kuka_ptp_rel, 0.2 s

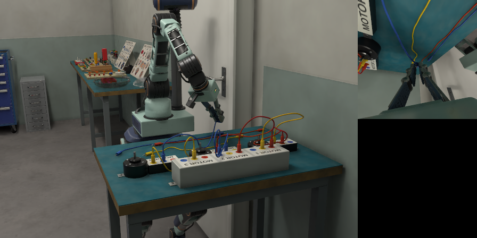R joints 4 28 2 91 30 84 38, 464 130 935, -31 52 -79, -77 -63 -11, 11. Torso joints 219. Base. Camera 1827 -480 1333, -92 30 -26, 32 95 -2

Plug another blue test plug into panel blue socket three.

PTP_REL {A1 -0.70, A2 -2.01, A3 -0.62, A4 -4.46, A5 -4.39, A6 0.71, A7 -0.98}
GRIP(0.2)
